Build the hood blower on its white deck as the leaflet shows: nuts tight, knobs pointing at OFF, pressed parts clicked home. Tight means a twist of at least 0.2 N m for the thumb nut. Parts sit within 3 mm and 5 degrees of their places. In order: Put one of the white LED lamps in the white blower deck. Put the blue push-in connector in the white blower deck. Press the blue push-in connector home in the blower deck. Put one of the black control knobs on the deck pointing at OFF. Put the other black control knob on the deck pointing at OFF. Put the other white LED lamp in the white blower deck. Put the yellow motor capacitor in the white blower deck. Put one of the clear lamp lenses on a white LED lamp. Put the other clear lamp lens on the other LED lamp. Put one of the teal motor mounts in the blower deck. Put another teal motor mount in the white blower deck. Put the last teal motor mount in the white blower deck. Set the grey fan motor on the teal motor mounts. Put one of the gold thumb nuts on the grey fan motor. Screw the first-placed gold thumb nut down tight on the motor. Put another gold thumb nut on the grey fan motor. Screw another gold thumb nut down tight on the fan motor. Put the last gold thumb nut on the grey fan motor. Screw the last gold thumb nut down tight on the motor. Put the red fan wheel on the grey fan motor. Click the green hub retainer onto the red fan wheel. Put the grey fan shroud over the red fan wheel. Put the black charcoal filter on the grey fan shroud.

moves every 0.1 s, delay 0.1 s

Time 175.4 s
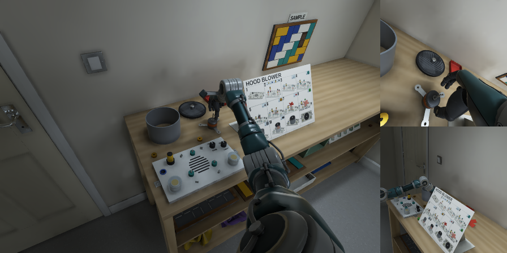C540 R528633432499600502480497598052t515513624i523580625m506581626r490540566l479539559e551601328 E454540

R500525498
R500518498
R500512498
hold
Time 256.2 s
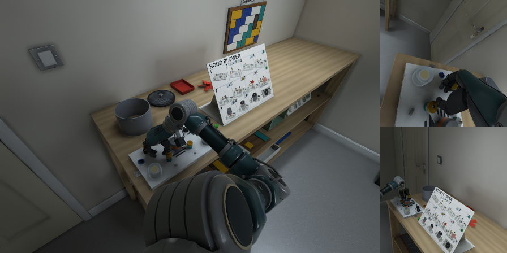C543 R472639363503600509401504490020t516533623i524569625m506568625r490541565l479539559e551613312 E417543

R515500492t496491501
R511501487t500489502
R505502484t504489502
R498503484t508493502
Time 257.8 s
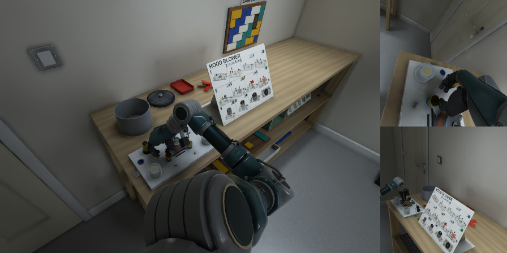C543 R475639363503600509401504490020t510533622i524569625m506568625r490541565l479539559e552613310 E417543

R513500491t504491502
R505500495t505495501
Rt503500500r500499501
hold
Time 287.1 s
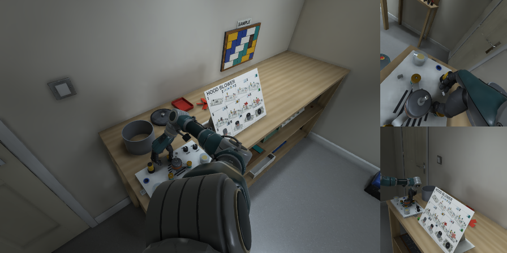C543 R469674380505600493413501451031t522522625i524568625m506568625r490541565l478539558e530607332 E417543

R491500511t493504500
R498501513t493501500
R504501513t492498500
R511500509t495496501
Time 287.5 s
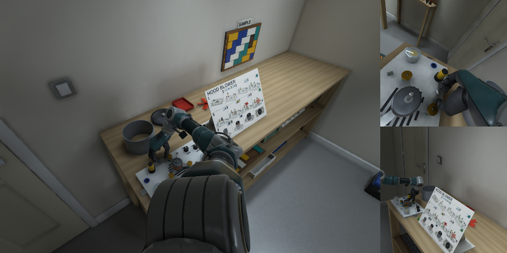C543 R467675385505600493413501451022t516531623i524568625m506568625r490541565l478539558e524606335 E417543

R515499504t497494501
R516498497t499495501
R514497491t501496501
R509497486t504496501
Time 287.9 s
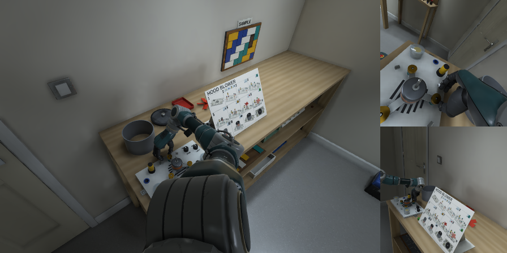C543 R472675386505600494413501451027t509526624i524568625m506568625r490541565l478539558e525605335 E417543

R504498483t507499501
R496499483t509502500
R489499485t509506499
R484499492t506509499
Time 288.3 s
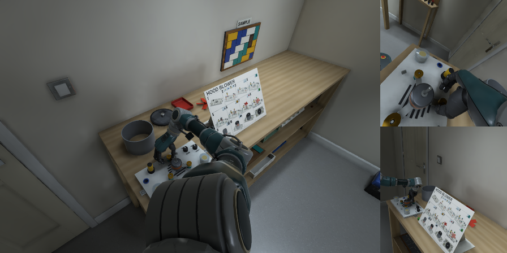C543 R472674381506600493413502451036t515517625i524568625m506568625r490541565l478539558e530606332 E417543

R483500499t501511498
R485500506t498510499
R489501511t494507499
R496501514t493503500
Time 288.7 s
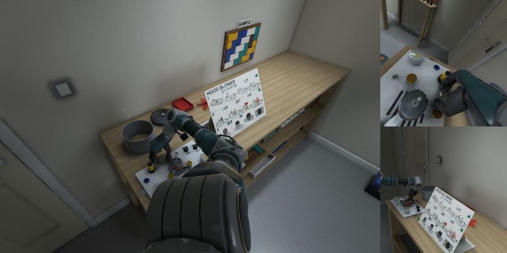C543 R467674382506600493413501451024t522529624i524568625m506568625r490541565l478539558e527607333 E417543

R503501513t494499500
R510499509t495496500
R515498503t498495500
R519497499t500493501
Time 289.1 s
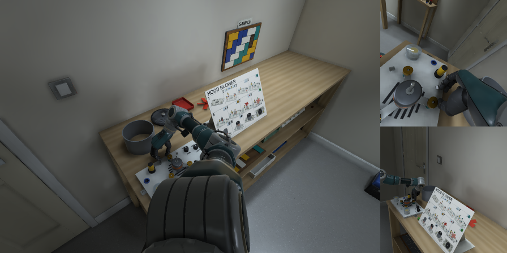C543 R469675387505600493413501451022t513531623i524568625m506568625r490541565l478539558e523605336 E417543

R520497496t502494501
R514498495t504495501
Rt503498501
Rt501500500r500500501l501500501
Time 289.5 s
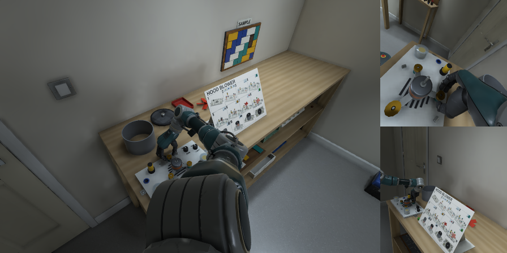C543 R475674386505600493413501451028t514525624i524568625m506568625r490541565l478539558e527605335 E417543

Rt501501500
hold
hold
R500500499
hold
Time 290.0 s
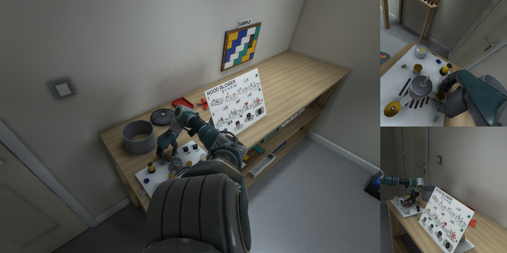C543 R475674386505600493413501451028t515525624i524568625m506568625r490541566l479539559e527605335 E417543

hold
hold
R496499496
R494499493
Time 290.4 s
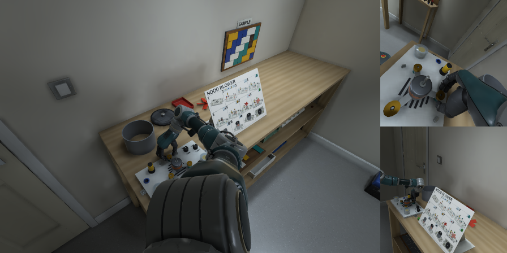C543 R475675387505600493413501451028t515525624i524568625m506568625r490541566l479539559e527605335 E417543

R496499488
R498498485t500503500e509501496
R494498484t502506500
R489499486t503509499
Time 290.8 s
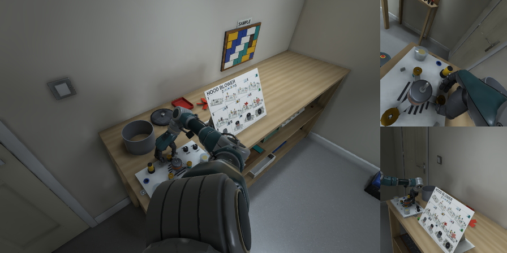C543 R473674383506600494413502451034t513518625i524568625m506568625r490541566l479539559e529606333 E417543

R485500491t502512499
R482500498t499514498
R484500507t496512498
R489500513
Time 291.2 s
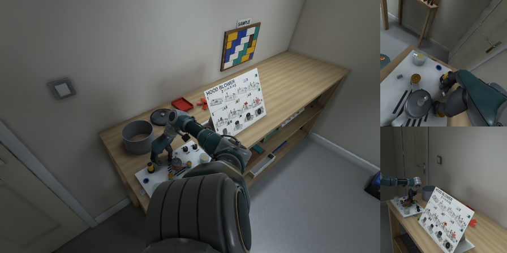C543 R468675380506600493413501451027t520526624i524568625m506568625r490541566l479539559e528607333 E417543

R498501513t498498500
R505500512t500495501
R511499508t500494501
R514498503
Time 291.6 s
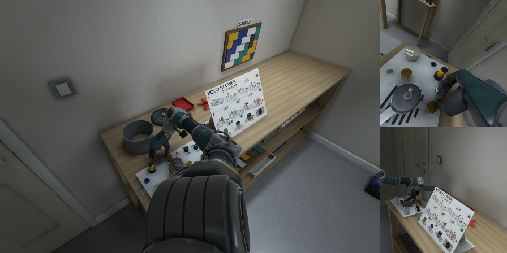C543 R467675385505600493413501451024t515529624i524568625m506568625r490541566l479539559e523605336 E417543

R515498497t501496501
R515498491t502495501
R511498486t504495501
R505498482t507498500
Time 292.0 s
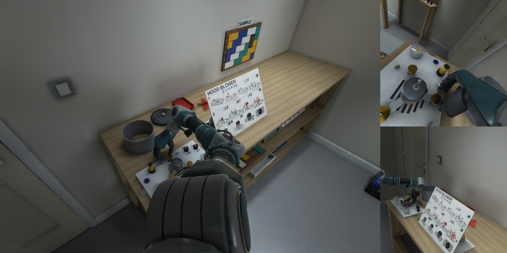C543 R472674386505600494413501451028t510525624i524568625m506568625r490541566l479539559e527605335 E417543

R496499482t508502500
R489499485t507506500
R485500492t504509499
R483500499t501511499
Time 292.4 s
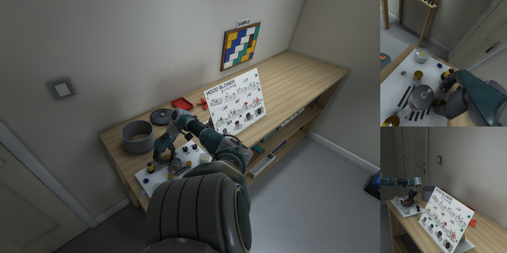C543 R471674380506600493413502451036t518517625i524568625m506568625r490541566l479539559e530607332 E417543

R485500506t497510498
R489501511t494508499
R497501514t493502500
R504500513t496498500
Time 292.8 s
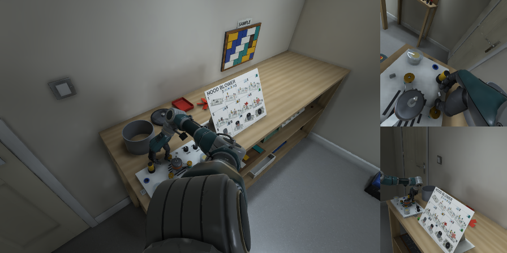C543 R466675383505600493413501451023t519530623i524568625m506568625r490541566l479539559e525606335 E417543

R510499508t498496500
R515499504t499495501
R516498498t500495501
R515498491
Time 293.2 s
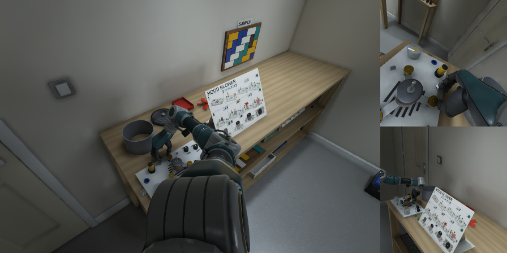C543 R470675387505600493413501451024t513529623i524568625m506568625r490541566l479539559e523605336 E417543

R510498485t504496501
R504498482t506498501
R496498482t507502500
R489499485t506505500
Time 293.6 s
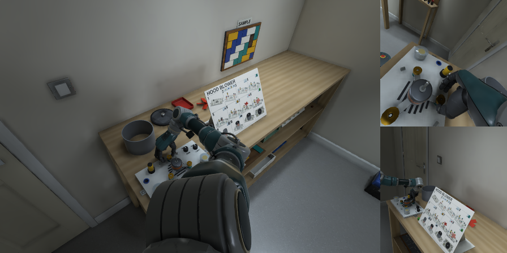C543 R474674383505600494413502451034t512519625i524568625m506568625r490541566l479539559e529606333 E417543

R484500491t504508499
R482500499t500509499
R485500507t497508499
R489501512t495505499
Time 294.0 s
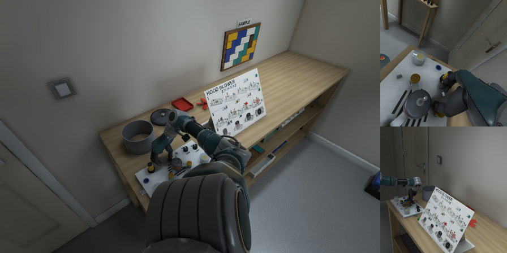C543 R469675380505600493413501451031t521522625i524568625m506568625r490541566l479539559e528607333 E417543

R497501514t494501500
R505500513t495498500
R511499509t498497500
R515499504t499495500
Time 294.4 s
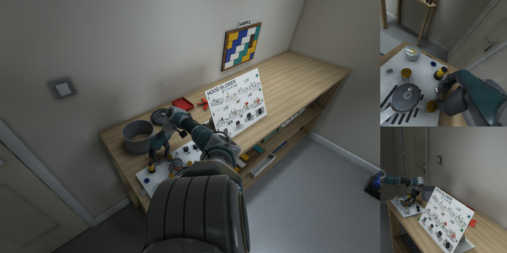C543 R467675386505600493413501451023t515530624i524568625m506568625r490541566l479539559e522605336 E417543

R519497499
R520497495t501496501
R513498495t503497501
R505498497t502499501
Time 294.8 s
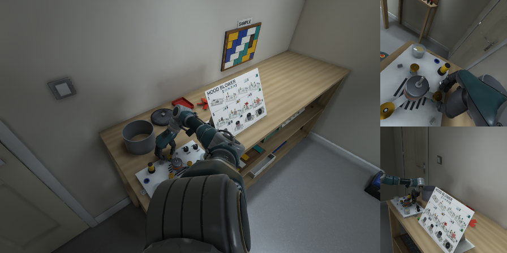C543 R474675387505600493413501451028t513525624i524568625m506568625r490541566l479539559e526605335 E417543

R500499498t501501500
hold
hold
hold
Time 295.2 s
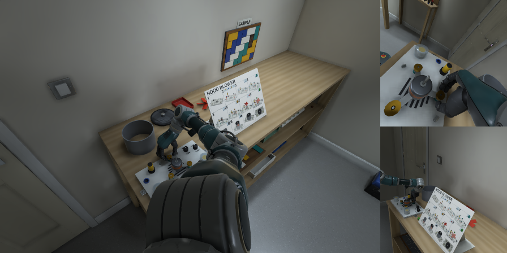C543 R475674387505600493413501451029t515524624i524568625m506568625r490541566l479539559e527605335 E417543

R500500498t500501500i500501500
R500501497500497500500t500509498i499497499m500497499r500500499l500500499
R500501497499480501500t500502500i500499500m500499500r500500501l500499500
R499500498498462502500t500507499i500497500m500497500r500499500l500499500
R498499499498458503500t502517495i499493499m500493498r500500498l500500498
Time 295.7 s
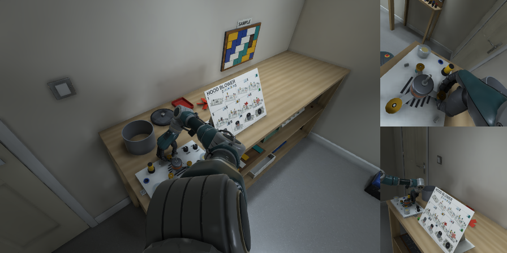C543 R475675386506600493419501441023t515529624i523567624m506567624r490541565l479539559e523604337 E417543

R499498499498463503500t503528489i498487496m500488495r500500497l501500497
R500497497499467502500t498497501i500502501m500502501r500500501l500500501
R500496496499479501500t497494501m500504502l500500502
Rt496493502i501502501m500504502
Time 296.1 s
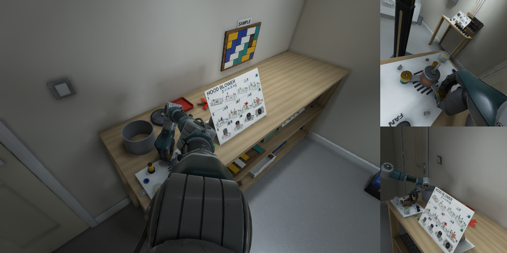C543 R475676386505600493463496407017t518532623i523565625m506563624r490540564l479539557e503598343 E417543

R501497496500498500500
Rt500503500i500497500m500498500
Rt501506499m500498499
Rt502515496i499493498m500493498r500500498l500500499
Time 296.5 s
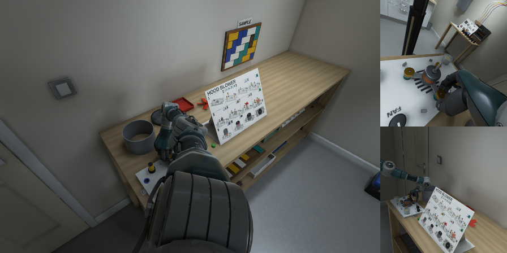C543 R475675387505600493470495405025t514526625i524567626m506567626r490540566l479539559e498596344 E417543

Rt503524492i498488496m500489496r500500497l501500497
R501498496500502500500t503524492i498487496m499490496
R501498496501512499500t502517495i499490497m500495498r500500497l501501497
R502498495502525498500t503520493i498487496m500495498r500500497l501500497
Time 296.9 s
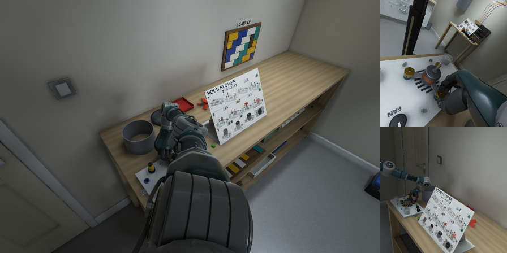C543 R475675387506600493469495405014t514533624i524565625m506560624r490540563l479539557e498596344 E417543

R502498495502532498500t504521492i497485495r500500497l500500498
R502498495502538498500t506523491m500495498r500500497l500500498
R501498495503546498500t507524490r500500497l500500498e554514479
R501498496503552497500t507521492i498488496m500497499l500501498e555514472
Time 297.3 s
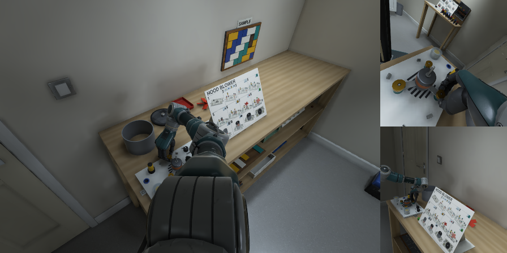C543 R475675386506600494432500427013t512533624i524564625m506558623r491540560l479539554e517601339 E417543

R501498496503556497500t508519493i498490497m500499500r499501498e550515467
R500497496502548498500t505510497i499495499r500501500
R499497497502527500500t501501500i500499500m500499500r500500501l500499501
R498498497500499501500t502499500i500501500m500499499l500499501
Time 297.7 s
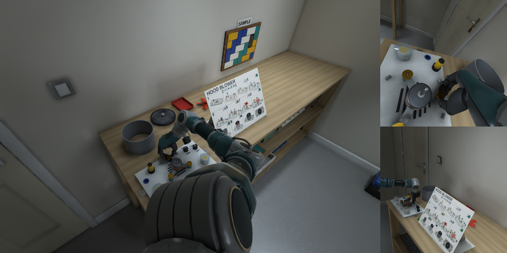C543 R475675386506600493400506492014t509533623i524564625m506560624r490541558l479540552e538607327 E417543

R498500497498470502500t503499500m500500499
R498501497497451502500t503499500i499502500m500501499
R498501497497445503500t502499500i500503500m500502500
R499499499498448504500t501499500m500502500
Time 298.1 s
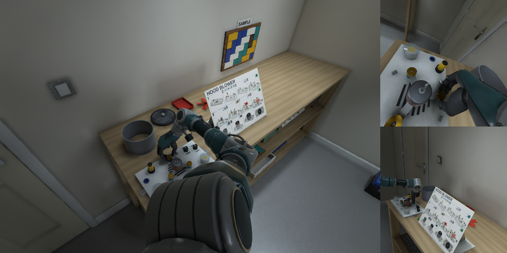C543 R475676386506600493408503461019t510529624i524565625m506562623r491540559l478539553e531604333 E417543

R500497499498456504500i500501500
R501497499498462502500
R501497498498468501500i500499500
R501496498499480501500t501499500m500501501r500500502l501500502
